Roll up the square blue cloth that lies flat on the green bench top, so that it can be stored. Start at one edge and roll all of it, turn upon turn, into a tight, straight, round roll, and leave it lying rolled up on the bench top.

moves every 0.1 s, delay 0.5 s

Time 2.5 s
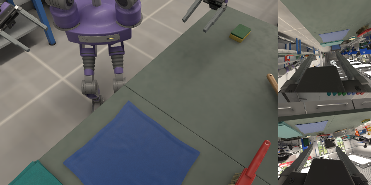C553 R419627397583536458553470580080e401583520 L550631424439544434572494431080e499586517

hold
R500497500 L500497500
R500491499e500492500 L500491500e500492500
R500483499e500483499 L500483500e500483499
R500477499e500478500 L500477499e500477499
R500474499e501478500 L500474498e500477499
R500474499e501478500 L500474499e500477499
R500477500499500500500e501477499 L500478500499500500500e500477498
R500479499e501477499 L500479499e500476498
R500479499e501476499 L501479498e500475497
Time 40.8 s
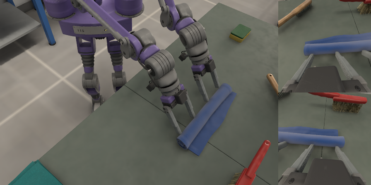C553 R544679350544582463436500423075e451622454 L573679384544582463436499423075e508572481

R515503487490500488500 L515503488491500490500
R516501487489500487500 L514501489490500489500
R515500487490500488500 L512500490491500490500
R513499489492500490500 L511499490493500492500
R508499493 L507499493496500495500
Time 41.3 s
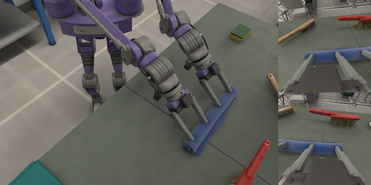C553 R553677342558565451436500423075e451625453 L582677376558565451436500423075e509576477

R503500497498500498500
hold
hold
R500500500 L497495501504500505500
L492490503508500509500
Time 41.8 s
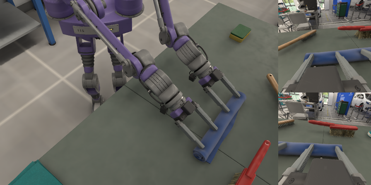C553 R561677336569543442436500423075e452635452 L588677371568546443436499423075e513582471

L481491505510500512500
L473497505512500514500
L475507500512500514500
L481517495512500514500
R500500500 L490518490512500514500
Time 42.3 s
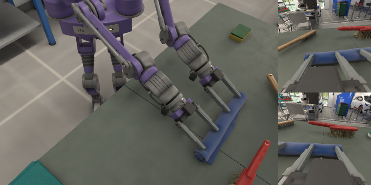C553 R561677336569542442436500423075e453638452 L588676371566551445436499423075e512582471

R500498500 L497513488511500513500
R498495501501500501500 L499507491507500509500
R496492502502500502500 L498502494504501505500
R488487502503500503500 L497500495
R479483501504500505500 L495500493
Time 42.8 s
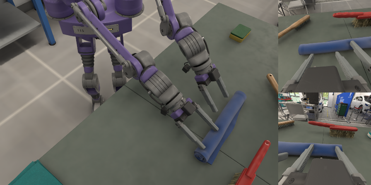C553 R561677336569542442436500423075e453638452 L576678371550576458436500423075e509577475

R467479499505500507500 L489500487
R458477499507500508500 L484500482
R453476500509500510500 L482500479
R452474502509500511500 L483500480
R456472505509500511500 L488500486
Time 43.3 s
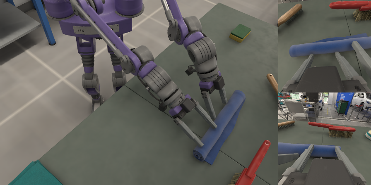C553 R557673336568547443436500423075e451630452 L575681366540585466436500423075e511582470

R463473507509500510500 L494499493
R478483506505500506500 L498500497
R493495502502500502500
hold
R501500499
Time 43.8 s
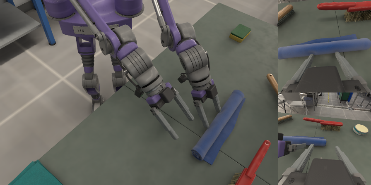C553 R534660337558565451436500423075e442608453 L567681357541585466436500423075e509586466

hold
hold
hold
L506498495498500498500
L512495489495500494500
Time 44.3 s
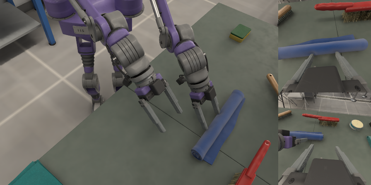C553 R527654338553572455436500423075e438602454 L566681356541585466436500423075e508587465

L517494485493500492500
L518493484493500491500
L520495484493500491500
L520497483492500491500
L519499484492500491500
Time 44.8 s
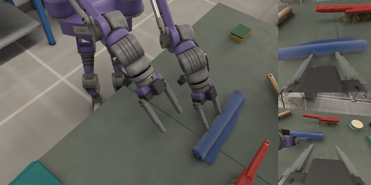C553 R527654338553572455436500423075e438602454 L568680354543583464436500423075e509587465

L518500485492500491500
L517501486493500492500
L515502488494500493500
L509502493496500495500
hold
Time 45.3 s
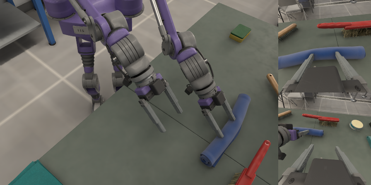C553 R527654338553572455436500423075e438602454 L578678346555570454436500423075e510591462

hold
L500500500
L501500499500500501500
L504496497502500503500
L507492494504500504500
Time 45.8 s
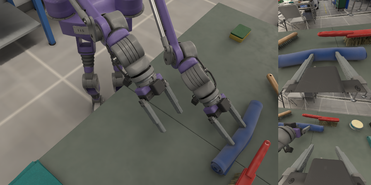C553 R527654338553572455436500423075e438602454 L585679340563557447436500423075e513598458

L510493492505500505500
L511495491504500505500
L512498490504500505500
L513501488503500504500
L514503488503500503500
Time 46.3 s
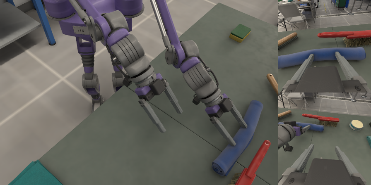C553 R527654338553572455436500423075e438602454 L586677339561560448436499423075e513598458

L512504490502500503500
L507502494501500502500
hold
hold
hold
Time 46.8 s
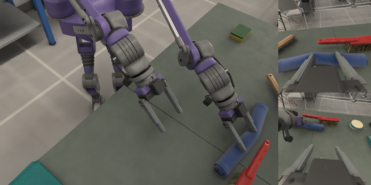C553 R527654338553572455436500423075e438602454 L593676334556569453436499423075e517606455

hold
L502497499498500497500
L503494498495500494500
L503496497494500493500
L503502497495500495500
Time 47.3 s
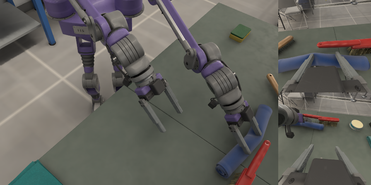C553 R527654338553572455436500423075e438602454 L595677332554571455436499423075e519613453

L503507497498500497500
L502509498
L500509499
L499508500
L500505500
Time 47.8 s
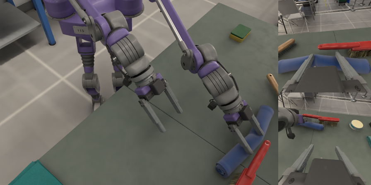C553 R526654338553572455436500423075e438602454 L596675331559563450436499423075e519611454

L500503500
hold
hold
L497498502
L495496505
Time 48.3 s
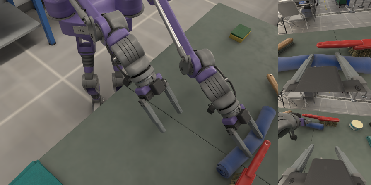C553 R527654338553572455436500423075e438602454 L597679330561562450436500423075e519613453

L494495505500500501500
L494494505501500502500
L493493505502500502500
L493491505502500502500
L492493507502500503500
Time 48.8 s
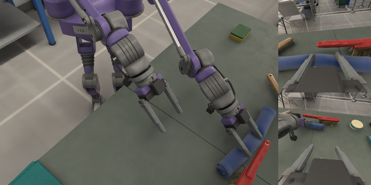C553 R527654338553572455436500423075e438602454 L596679331561562450436500423075e519612453

L490496509502500503500
L488501511503500504500
L487505511503500504500
L492505507
hold
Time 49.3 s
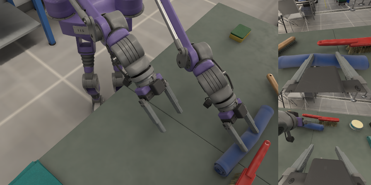C553 R527654338553572455436500423075e438602454 L593675334559565451436500423075e517606455

hold
hold
hold
hold
L505499496500500499500
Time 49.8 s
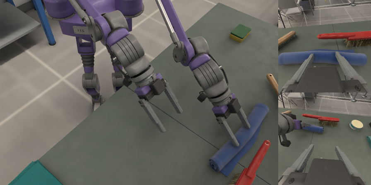C553 R527654338553572455436500423075e438602454 L587676338555569453436499423075e515600457

L510498491499500498500
L513499489498500498500
L513501489497500497500
L512504490497500496500
L511506491497500496500
L508510493497500497500
R500501501 L503512497498500498500
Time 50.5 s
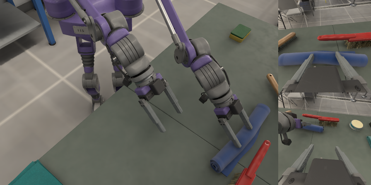C553 R527654338553572455436500423075e438602454 L589676336556569453436500423075e516603456

R498507505501500502500 L494508504
R496513509503500504500 L484503513
R494515510504500505500 L476501521
R494515510504500505500 L471500525501500502500
R494515510504500505500 L467500528503500503500
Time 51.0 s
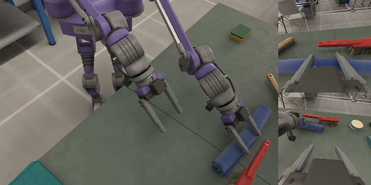C553 R527654338553572455436500423075e438602454 L595678331560563450436500423075e518611454

R495516511504500505500 L465501529503500504500
R494516511504500504500 L464501530503500504500
R495516510504500504500 L464501530504500504500
R494516510504500505500 L465501529504500504500
R495516510504500505500 L466501529503499504500
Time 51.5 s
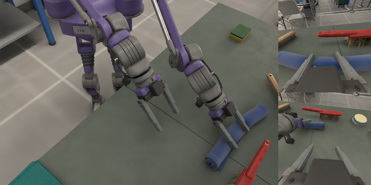C553 R524660342548577459436499423075e438600455 L586681339560562450436499423075e514600457

R495515510504500505500 L468500527503499503500
R495515511504500505500 L473500523502500502500
R495516511504500505500 L479501517
R495515510504500504500 L485501512501500501500
R497509506503500503500 L492501507
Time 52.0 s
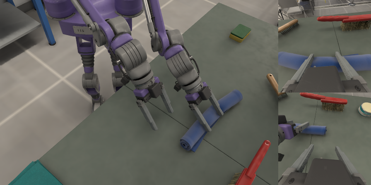C553 R521669348542584465436499423075e439600456 L567681355555569453436499423075e506585465

hold
L500500500
hold
R501502499
R504510496
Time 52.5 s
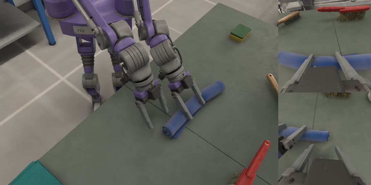C553 R519677354534589471436499423075e440601456 L554681366553572455436500423075e500578472

R508516493501500501500 L501499500
R506513495 L501494499
L502488499
L501483504502501502500
L501481512504502505500
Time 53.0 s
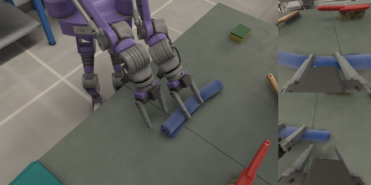C553 R519678354533590472436500423075e440601456 L553681367553572455436500423075e500577472

L500485527506503507500
L499492542507504508500
L496501552508505509500
L495509552509505509500
R501500501 L499519539509504509500
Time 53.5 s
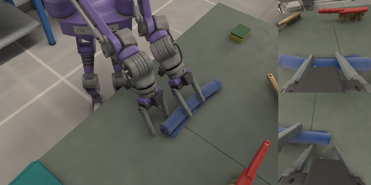C553 R521682352532591473436500423075e442607454 L554676367552573456436500423075e500575475

R502500502 L505524523509502509500
R505501507501500501500 L510520507506501506500
R508501514501500502500 L511512498504500503500
R512500520 L507506496502500501500
R516499521 L503502498
